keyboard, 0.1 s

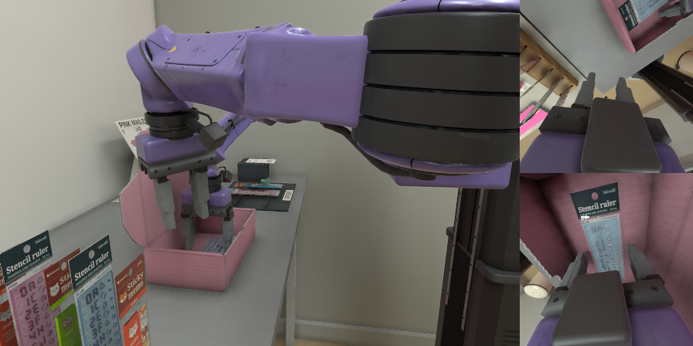R -113 326 709, 0 100 0, -98 0 20, 76. L -111 176 491, 3 99 14, 83 -10 54, 40. Base. Camera 358, 0 23 97, 100 1 0

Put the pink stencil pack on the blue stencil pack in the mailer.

R> d2 r20 w6 e1
